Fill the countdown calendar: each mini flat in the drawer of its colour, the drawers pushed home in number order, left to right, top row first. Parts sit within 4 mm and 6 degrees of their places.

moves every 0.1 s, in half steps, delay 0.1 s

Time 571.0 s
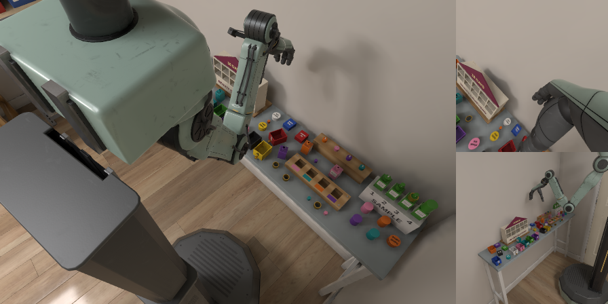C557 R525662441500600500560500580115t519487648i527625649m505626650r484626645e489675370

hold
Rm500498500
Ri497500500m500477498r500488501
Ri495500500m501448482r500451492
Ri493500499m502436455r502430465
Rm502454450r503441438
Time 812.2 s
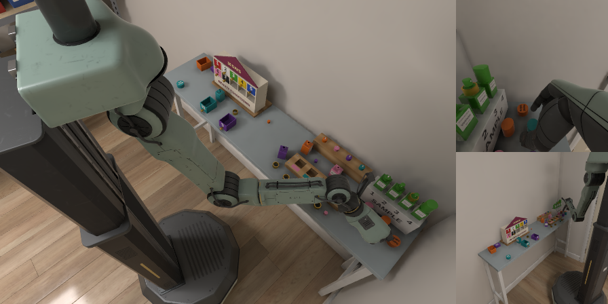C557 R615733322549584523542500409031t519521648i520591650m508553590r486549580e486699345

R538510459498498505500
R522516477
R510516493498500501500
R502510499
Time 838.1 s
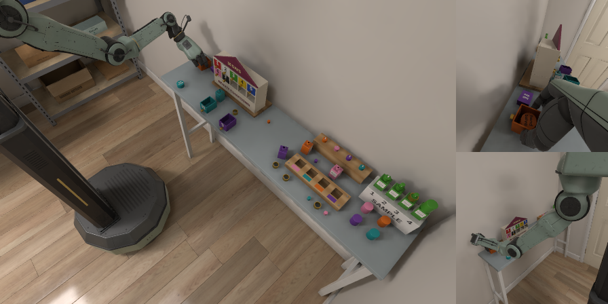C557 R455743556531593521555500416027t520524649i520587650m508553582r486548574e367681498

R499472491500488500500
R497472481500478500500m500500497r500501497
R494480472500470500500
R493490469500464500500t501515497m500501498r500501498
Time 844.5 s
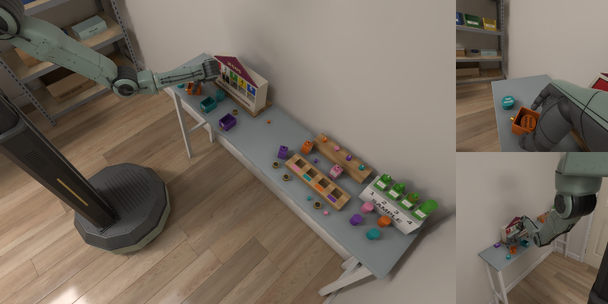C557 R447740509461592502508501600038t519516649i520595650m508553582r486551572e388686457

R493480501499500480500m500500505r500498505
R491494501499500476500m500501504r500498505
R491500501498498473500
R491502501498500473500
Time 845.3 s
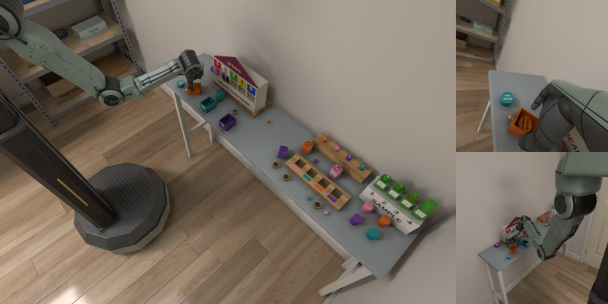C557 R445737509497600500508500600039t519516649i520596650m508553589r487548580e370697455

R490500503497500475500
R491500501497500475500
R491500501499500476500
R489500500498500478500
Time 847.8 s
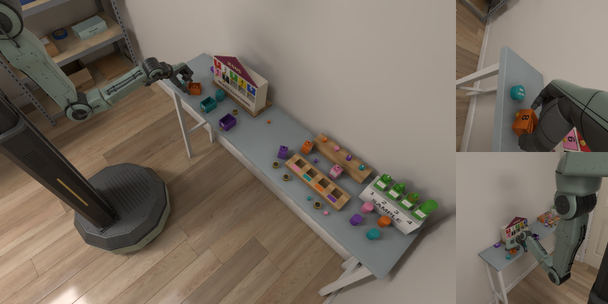C557 R439742510553585496508500600039t519516649i520596650m508553589r487548580e335708446

hold
R500502500
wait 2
Rt500502500i500498500
Rt500505500i500495500
hold
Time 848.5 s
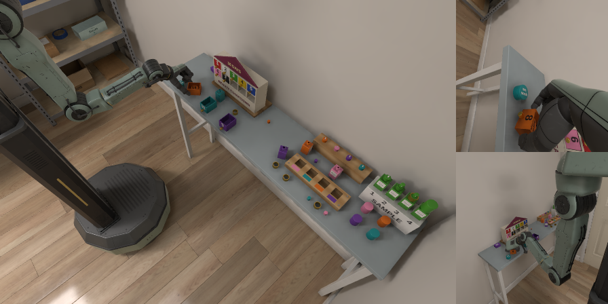C557 R439744510553585496508500600038t519517649i520595650m508553589r487548580e334708446

Rt500504500i500495500
Rt500504500i500495500
Rt500504500i500495500
Rt500504500i500495500
Rt500503499i500496499
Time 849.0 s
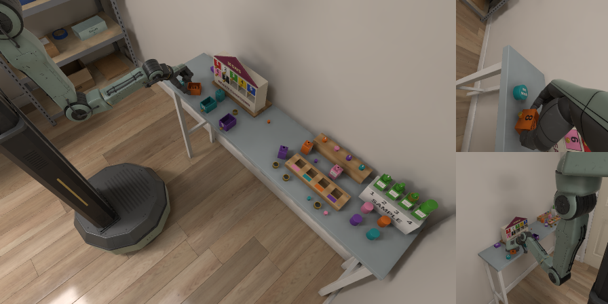C557 R439744510553585496508500600029t519522649i520589650m508553589r487548580e334708446

Rt501508498i501491498m500500497r500501497
Rt501514497i502485497m500500496r500500496
Rt501515498
R500498500499500497500t501515498i502485497m500500496r500500497
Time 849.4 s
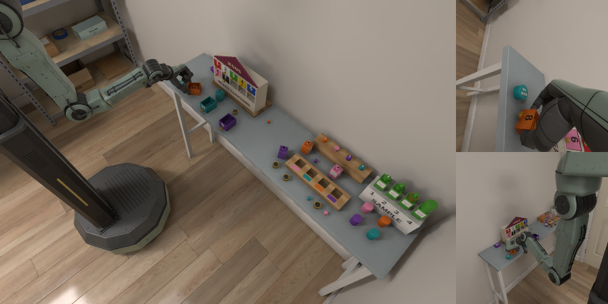C557 R439744510553585496508500600027t519523648i520587650m508553586r486549577e334708446

R498494499500500496500m500500496r500500497
R498486499500500496500m500500496r500500497
R501476498m500500496r500501497
R512460492501494498500m500500496r500501497
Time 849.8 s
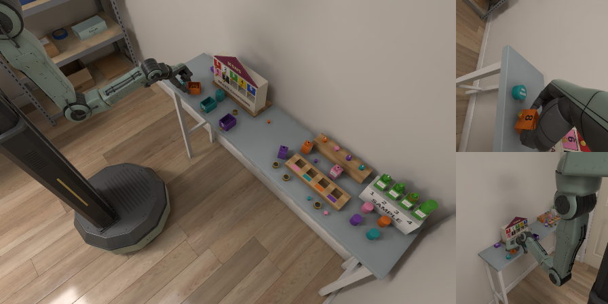C557 R439741509555583495508500600027t520523648i520587650m508553581r486549572e333708445

R525448482500486500500
R541448467500476500500m500500497r500501497
R555454455500468500500
R561458449499466502500m500501498r500501498
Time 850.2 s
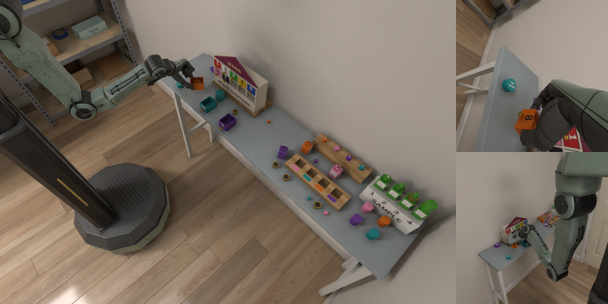C557 R446731505556583503494500600027t520523648i520587650m508553577r486550569e340707447

R563460450499466502500
R563468450500466500500t501515497r500501499
R563476450500464500500
R565488451499464502500
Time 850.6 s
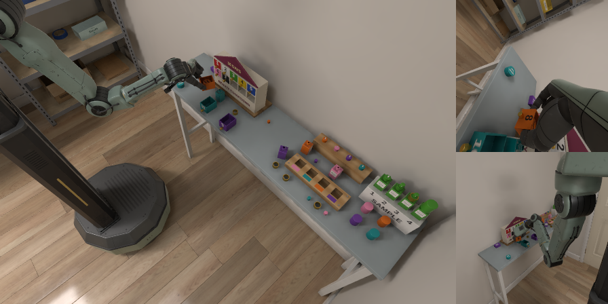C557 R459724494553583518468500595028t520524648i520587650m508554576r486551568e359703447

R567494451499466502500
R561502455497470501500
R554506461498472499500
R547506474500478500500
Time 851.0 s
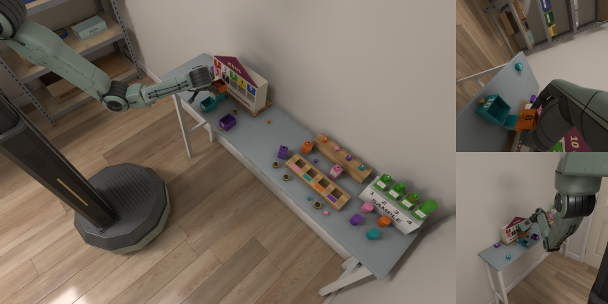C557 R473723485546583531445500583027t520524648i520587650m508554576r486551568e381693443

R539506483498484499500
R527504496498490499500
R518502503
R507500503498498499500
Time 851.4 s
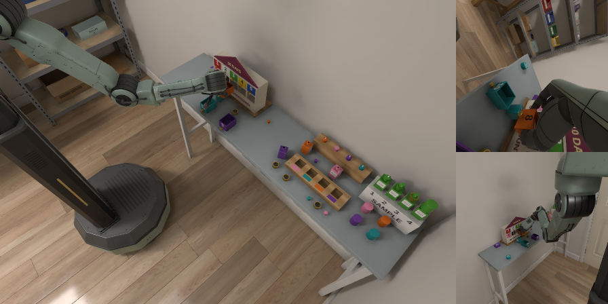C557 R480724482542583536436500577027t520524648i520587650m508554576r486551568e393683441

hold
hold
hold
hold
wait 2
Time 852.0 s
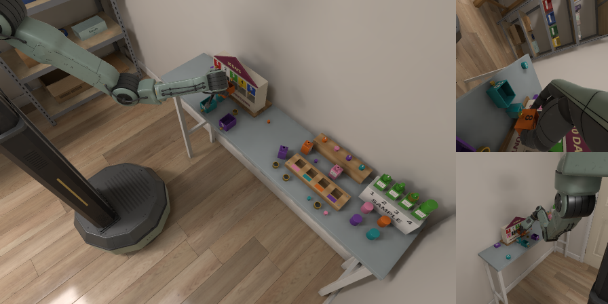C557 R481724482543583536435500576027t520524648i520587650m508554576r486551568e394682442

R504500506503500499500
R510502508
R513502510503502499500
R515500510503502497500
R513500512503500499500
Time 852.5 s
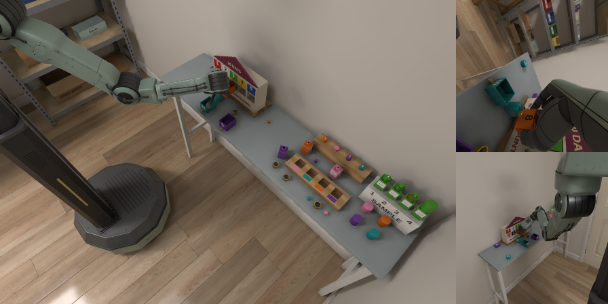C557 R483725484543582537436499577027t520524648i520587650m508554576r486551568e395681442

R510498508
R505500504
hold
hold
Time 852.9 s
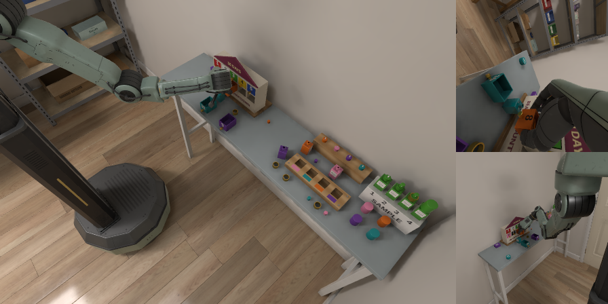C557 R485725486543582538436499577027t520524648i520587650m508554576r486551568e397679443

hold
hold
R506498507
R514498512497500501500
R523498518
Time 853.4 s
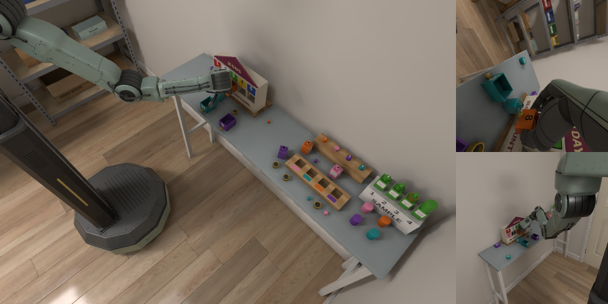C557 R485725486543582538436499577027t520524648i520587650m508554576r486551568e398679443

R524500520
R519498516499500502500
R511498511
R505498504
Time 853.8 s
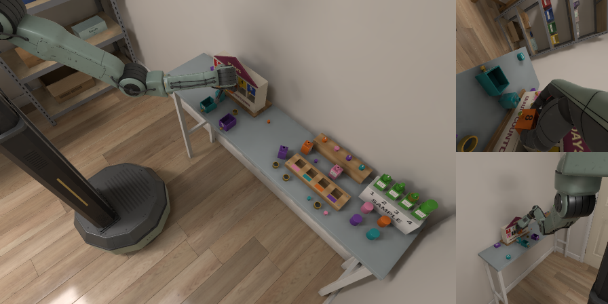C557 R490725490542583537436499577027t519524648i520587650m508554576r486551568e403673445

hold
hold
hold
R502500501t501511498i501489498
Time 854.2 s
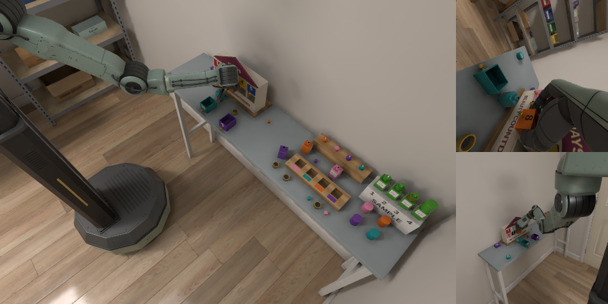C557 R491725491542583537436499577027t519524648i520587650m508554576r486551568e404672445

R501500503t500504500i500496500
Rt500499500i500501500
hold
Rt500499500
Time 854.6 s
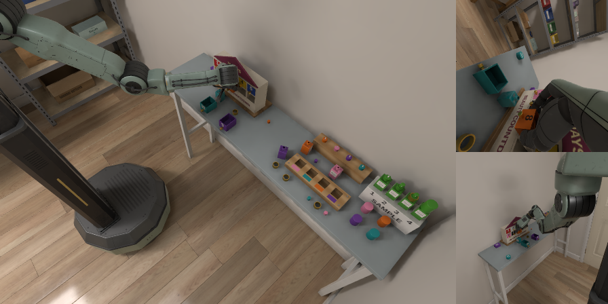C557 R491725491542583537436499577030t519522649i520589650m508554576r486551568e404672445

R499500497i500501500
R492498493t500497500i500503500
R483496484t500494500i500507500m500499504r500499503
R478498474502502494500t500495500m500500507r500498507
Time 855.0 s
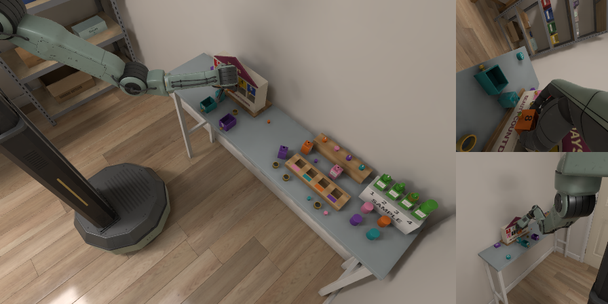C557 R490724490542583536436499577033t519520649i520591650m508554576r486551568e404673445

R482500465506504490500m500500507r500497508
R494500465510506487500m500500507r500498508
R507502471512508486500m500499506
R512504477512508486500m500499505r500500503
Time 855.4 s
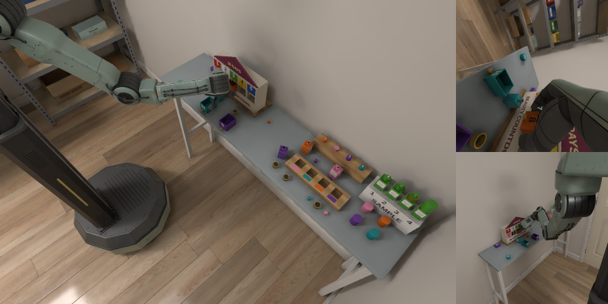C557 R488724483550577539439500579039t519516649i520596650m508553585r487548577e396681441

R511504478510506487500t500501500
R509502482509506488500m500500502r500500501
R510502485506506490500
R514502497503502493500i499500500
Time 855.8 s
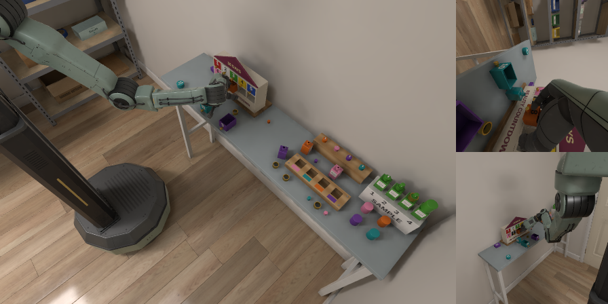C557 R491724478560568542443500582038t519517649i520596650m508552590r486548579e392684437

R517502507501500496500
R516502513
R514500514
R513500512
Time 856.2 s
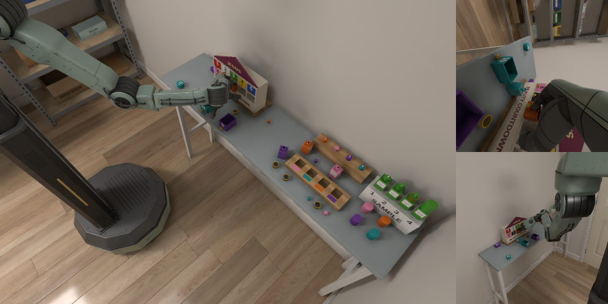C557 R494725480561567542443500582038t519517649i519596650m508553590r486548580e394683438

R513500512
R513500512
R512500509
R509500506
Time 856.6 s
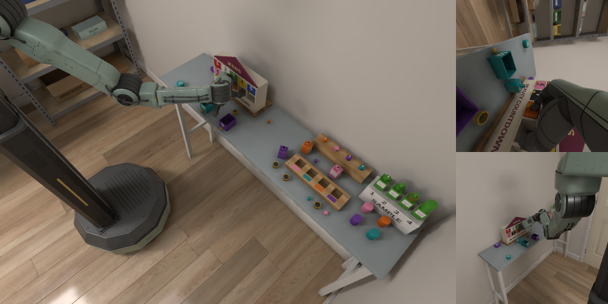C557 R497725482561567542443500582038t519517649i519596650m508553590r486548580e397680439

R507498505
hold
hold
hold
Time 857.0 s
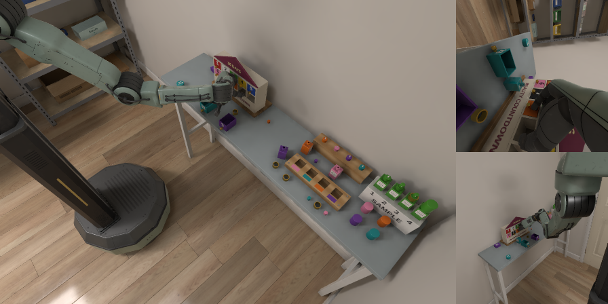C557 R498725483561567542443500582038t519517649i519596650m508553590r486548580e398679439

R491498496500502500500t500501500i500499500
R479494494499504502500t500504500i500495500
R461494500499510504500t500503500i500497500m500500499
R449494510497516507500t501508499i501492499m500500497r500501498
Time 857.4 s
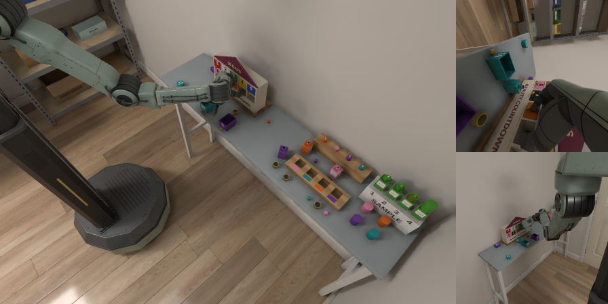C557 R495724482561568540445500583035t519519649i519593650m508552590r486548580e395681439

R439496523496522511500t500501500i500498500m499500500r500500501
R438498537494528515500t500502500i500497500m500500501r500500501
R437502550494532515500t500498501i500502501
R441504556494534515500i500501500
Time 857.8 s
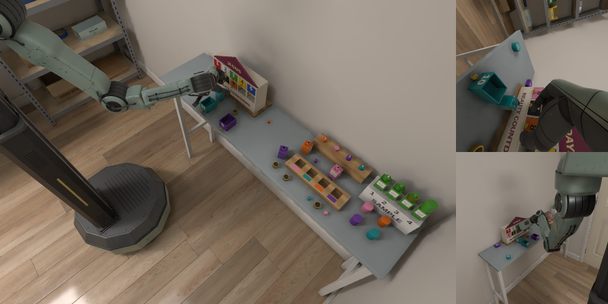C557 R480724489561576524464500593030t519522649i520590650m508552589r487548580e376695444

R444506555496534516500
R448506555498534516500
R452508556499534519500
R455508558499534519500
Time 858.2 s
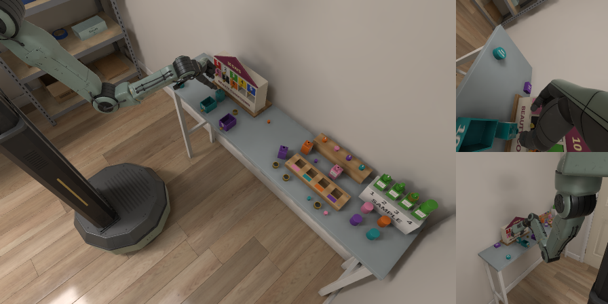C557 R470725499556583508487500599032t520521649i520591650m508553589r487548580e366700449

R462508558501532518500
R466508558502532516500
R475508557502534516500
R481510557504534517500
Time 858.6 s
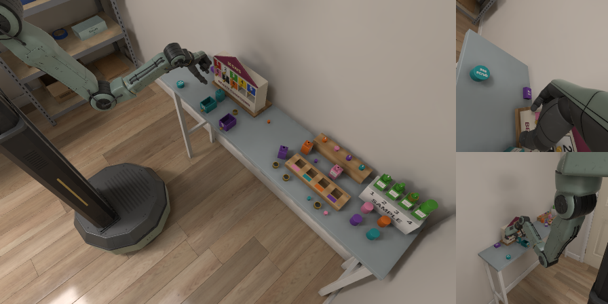C557 R461727511545589495513499599032t520521649i520591650m508553589r487548580e360702454

R490510556506534517500
R499510556506532517500
R506508554507532516500
R513506553507534516500
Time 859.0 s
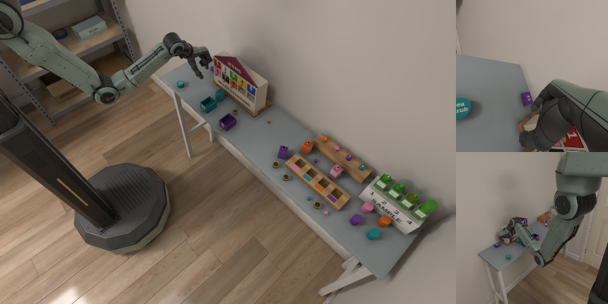C557 R459730523530595488538499593032t520521649i520591650m508553589r487548580e362700460

R519504549509534516500
R526502547511534515500
R529502546512532513500
R532502545512532513500
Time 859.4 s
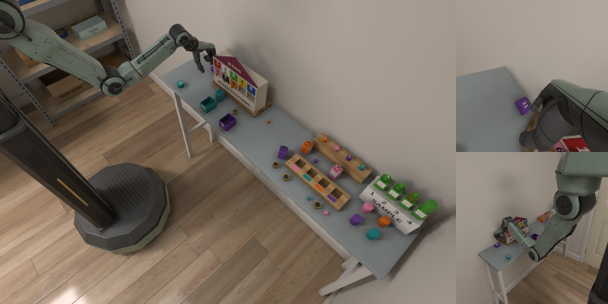C557 R463731534515598489561500580032t520521649i520591650m508553589r487548580e368695468

R534502539513532512500
R533502537513532512500
R529508531512528509500
R523512524510522506500
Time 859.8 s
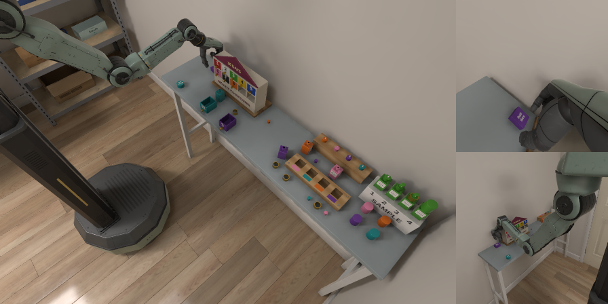C557 R470732543503600495578501563032t520521649i520591650m508553589r487548580e376689475

R515518517507514503500
R509518510504508501500
R502514505502504501500
hold
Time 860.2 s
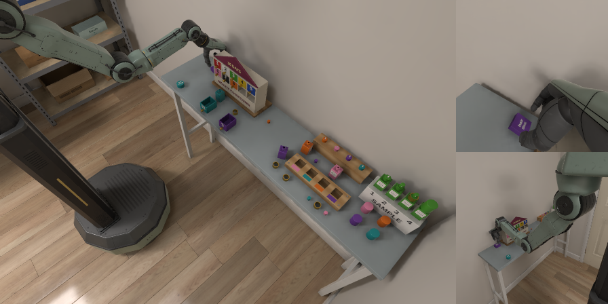C557 R473736546499600499584501555032t520521649i520591650m508553589r487548580e379686478

R500500500
hold
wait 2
R500508500
R500516500
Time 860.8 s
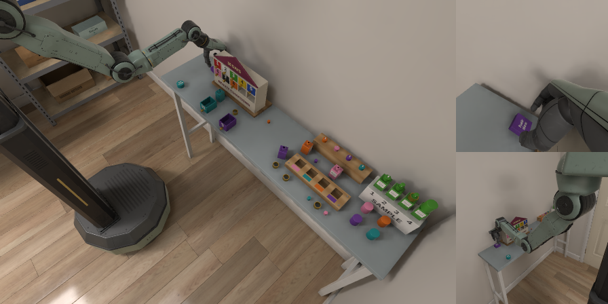C557 R473736547500600500584500555032t520521649i520591650m508553589r487548580e379686478

R500526500
R500534500
R500534500
R500526500
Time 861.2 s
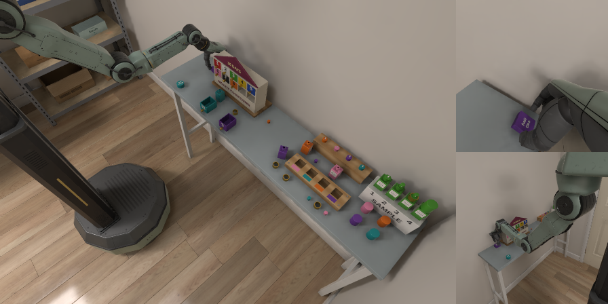C557 R473741547499600500584501555032t520521649i520591650m508553589r487548580e379686478

R500518500
R500510500
hold
hold
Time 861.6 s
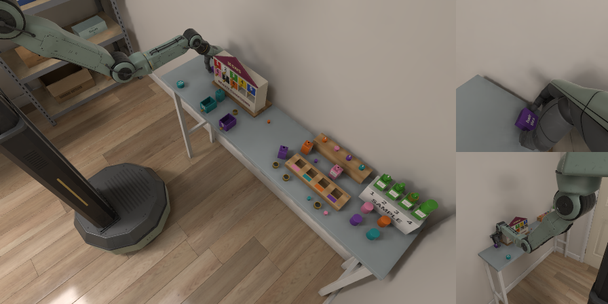C557 R473746547500600500584501555032t520521649i520591650m508553589r487548580e379686478

R500500500
hold
Rt500503499i500499500
Rt500506499i500496500
hold
Rt500504500i500496500
Ri500496500
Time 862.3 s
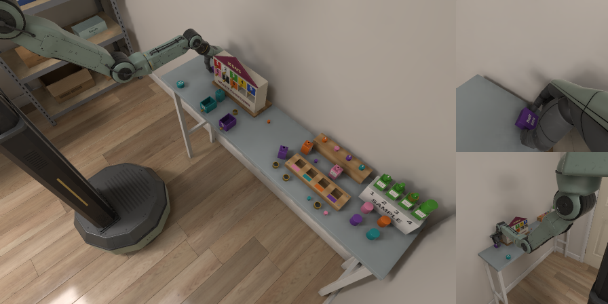C557 R473746547500600500584500555025t520526648i520588650m508553589r487548580e379686478

Rt500502500i500496500
Rt500503500i500496500
Ri500496500
Rt499499500i499500500
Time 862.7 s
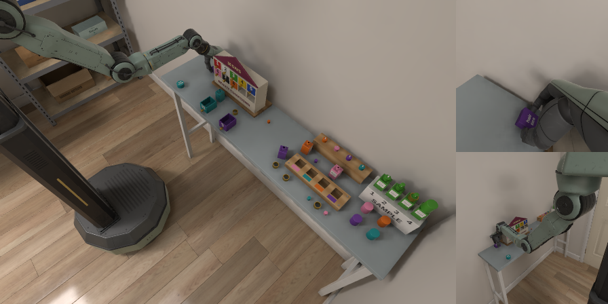C557 R473746547500600500584500555021t520528648i520584650m508552589r487548580e379686478

Rt500502499i500497499m500500499r500500499
Rt500506499i501493499m500500496r500500496
Rt500509498i501490498
R500498500m500500496r500500496
R500488500t501510498i501491498m500500496r500500497
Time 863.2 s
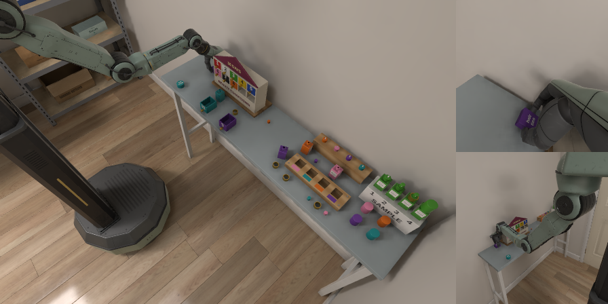C557 R473746547500600500584500555020t520528648i520582650m508553586r487548577e379686478

R496476499501502498500m500500496r500500497
R475470488501512498500t501509499m500500496r500500497
R451470478499522497500m500500496r500501497
R436482466496530499500
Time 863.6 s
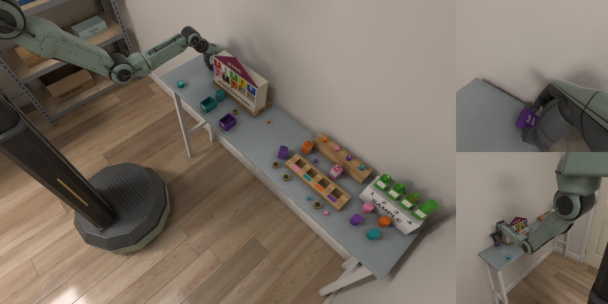C557 R471742546501600500586499551019t520529648i520582650m508553581r487548573e376688477

R431492457496536499500m500500497r500501497
R438498445496538499500
R451496435498538499500m500501498r500501497
R469492421500538500500
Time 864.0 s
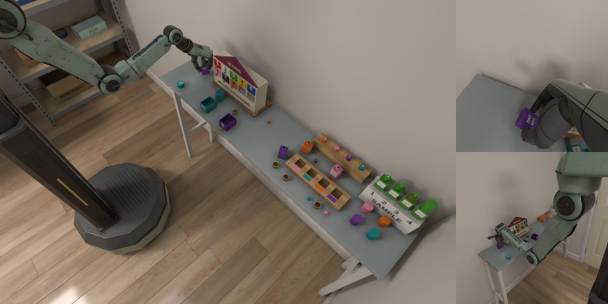C557 R457739536503600498596498528019t520529648i520582650m508553577r486550570e362697471

R486486410499538502500
R503484402499540502500m500501499r500501499
R514484396499540502500
R523484395499538502500
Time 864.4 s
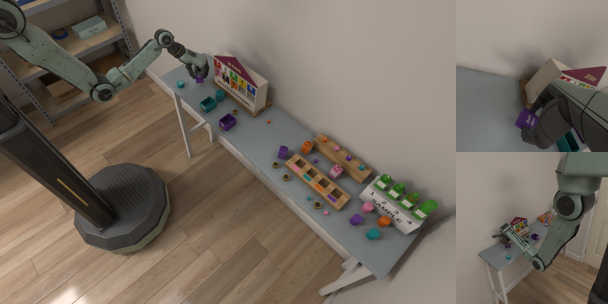C557 R454735515502600499600498496020t520529648i520582650m508554576r486551567e355702462

R532482394499536502500
R538484395499536502500
R542486396499536502500
R545488398500534500500
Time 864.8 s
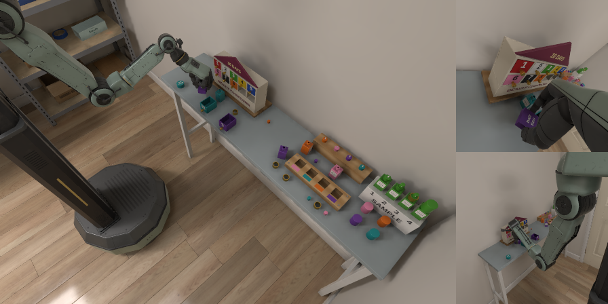C557 R460732495501600500596499472020t520529648i520582650m508555576r486551567e357702459

R548488396500534500500
R550490397500534500500
R553490400499534502500
R551492406497532501500
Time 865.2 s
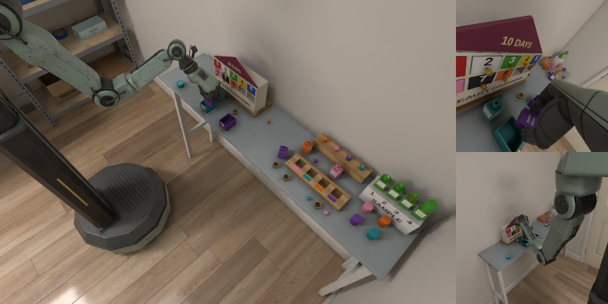C557 R470730472500600501586500448020t520529648i520582650m508555576r486551567e365700456

R548496413498530499500
R539504429498524499500
R530510445498518499500
R518514466498512499500
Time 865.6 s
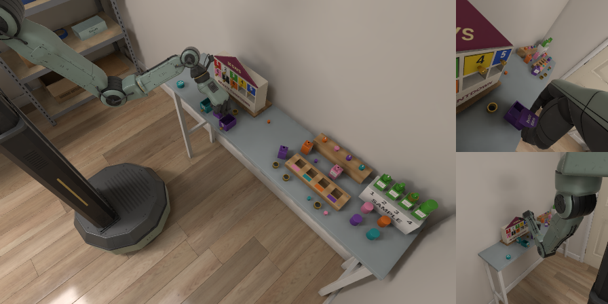C557 R480729454499600501572501431020t520529648i520582650m508555576r486551567e375695453

R508514486
R503510497
R500504500
hold
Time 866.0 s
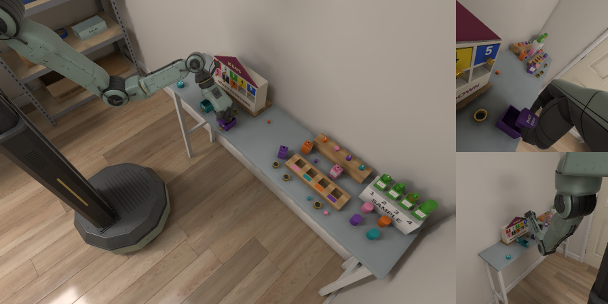C557 R483732449499600500568500427020t520529648i520582650m508555576r486551567e377694452

hold
hold
R506502507
R513504512501502498500
R517506516
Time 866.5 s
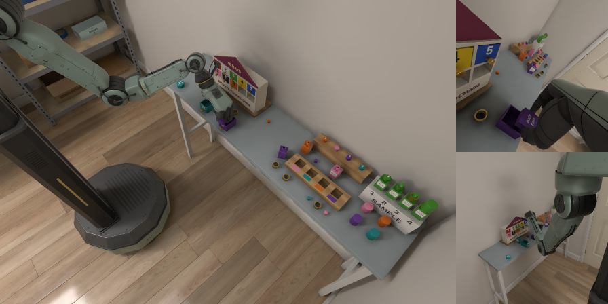C557 R483732449500600500569500427020t520529648i520582650m508555576r486551567e377694452

R519508516
R516506513
R509504510
R504504506500500500500
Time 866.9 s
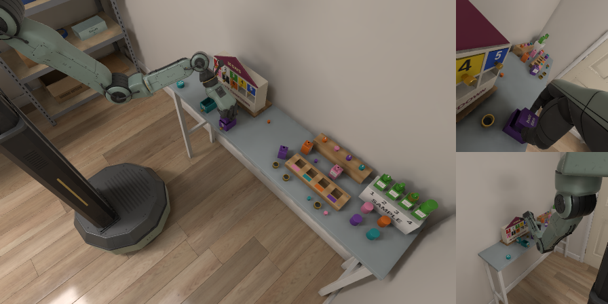C557 R487734453500600500568500426020t520529648i520582650m508555576r486551567e380692454

R502506501
R500512500
R498518499
R500514500
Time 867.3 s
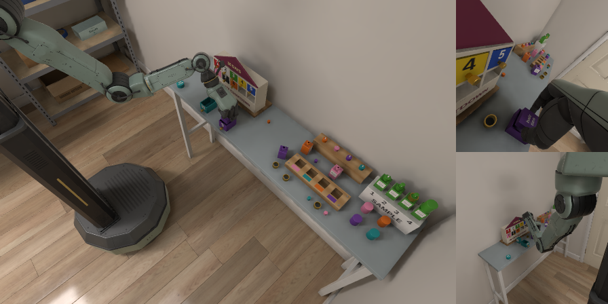C557 R488736453500600500568500426020t520529648i520582650m508555576r486551567e381692454

R500508500
hold
hold
R500500500
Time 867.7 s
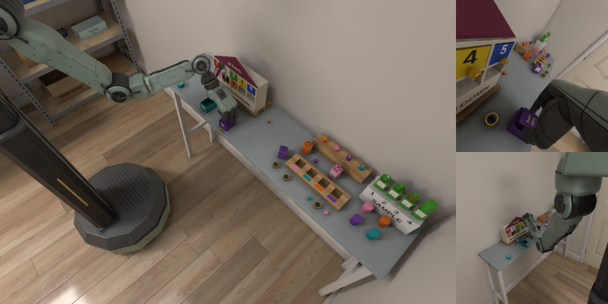C557 R488738453500600500568500426020t520529648i520582650m508555576r486551567e380692454

hold
Rt502507499i501494499
R500502500t500502500i500498500
Rt499500500i500501500
Rt499499500
Ri500501500
